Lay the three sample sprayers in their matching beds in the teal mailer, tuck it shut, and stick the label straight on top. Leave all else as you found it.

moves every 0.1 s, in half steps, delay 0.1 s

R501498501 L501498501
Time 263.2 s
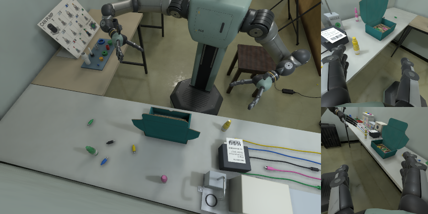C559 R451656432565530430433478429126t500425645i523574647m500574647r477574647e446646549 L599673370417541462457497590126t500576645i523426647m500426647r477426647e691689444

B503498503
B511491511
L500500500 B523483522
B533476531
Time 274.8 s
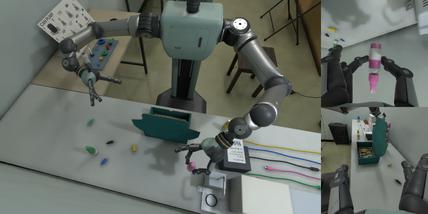C559 R431656367583530452457478412126t500424645i523603629m500574647r477603629e392647477 L528664281433561457556504417024t500522644i523420644m500481646r477421645e625645360

L564434532508498497500
L556442543510498498500e537456514
L547452555513498498500e543450519
L536466569518496498500i500502500r500501500e543448522
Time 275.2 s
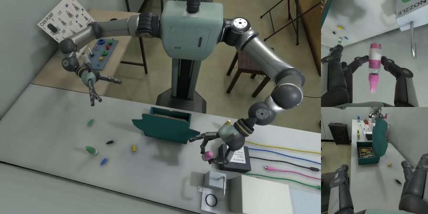C559 R431656367583530452457478412126t500424645i523603629m500574647r477603629e392647477 L541651289435565460558508419024t500522644i523421645m500481646r477421645e634637363

L524480582521496498500e541448526
L514490592524498498500e541448529
L504498596524498498500e533456526
L491508592525496497500e519470515
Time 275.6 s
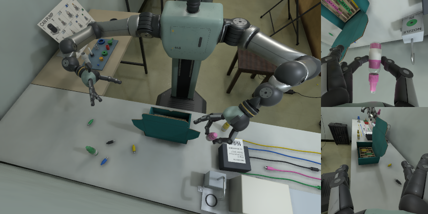C559 R431656367583530452457478412126t500424645i523603629m500574647r477603629e392647477 L545647307437571469560520423023t500522644i523423645m500481646r477423645e644626369

L480512584524494495500e497472503
L464516577524492493500e480464492
L453522566522492488500e464456482
L437530556521490487500e443450472
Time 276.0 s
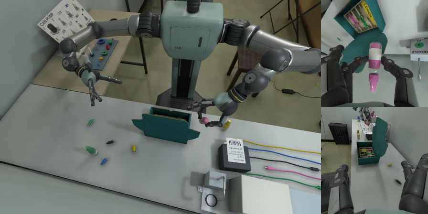C559 R431656367583530452457478412126t500424645i523603629m500574647r477603629e392646477 L538652327443580481567531432023t500522644i523423645m500481646r477422645e643616370

L427534546518488484500e420450464
L419538543518486481500e402450460
L414538539520486480500e388450463
L411540536520486480500e377456469
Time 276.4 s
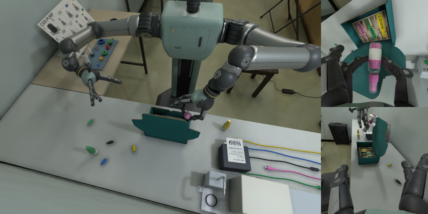C559 R431656367583530452457478412126t500424645i523603629m500574647r477603629e392646477 L520661336456589488577530444023t500522644i523423645m500481646r477422645e623605362

L411540536518486481500e371458480
L414540536518486481500e371468489
L414540536518486481500e366482495
L417542534517486483500e369484506
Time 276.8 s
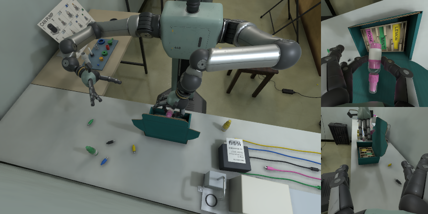C559 R431656367583530452457478412126t500424645i523603629m500574647r477603629e392647477 L503669343470595497586526455023t500522644i523423645m500481646r477422645e602598359

L427544526515488484500e380496511
L451546513513490487500
L476548502510494493500
L493540496506496497500
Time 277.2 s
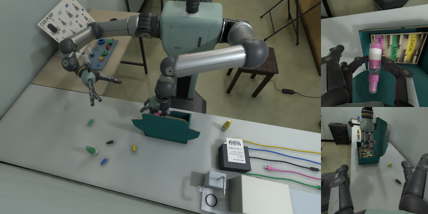C559 R431656367583530452457478412126t500424645i523603629m500574647r477603629e392647477 L488681347482598506592519466023t500522644i523423645m500481646r477422645e574600360

L500526494503498500500
L501512499
L501502501500500500500
hold
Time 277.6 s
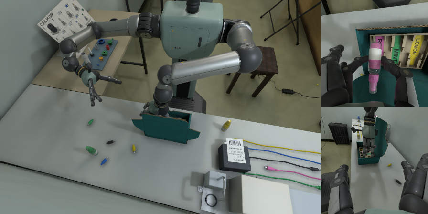C559 R431656367583530452457478412126t500424645i523603629m500574647r477603629e392647477 L488685346482598508592520467023t500522644i523423645m500481646r477422645e573602360

hold
L504504501
L504512501500502503500
L506524503500502506500
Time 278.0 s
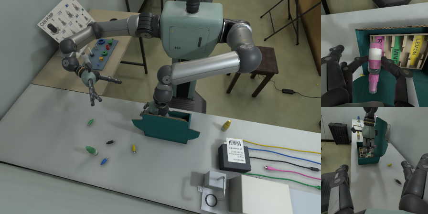C559 R431656367583530452457478412126t500424645i523603629m500574647r477603629e392647477 L488686346481598508592520467023t500522644i523423645m500481646r477422645e573603359

L509536503502504507500
L509540503502504507500
L509540503500502508500
L507534504503498508500
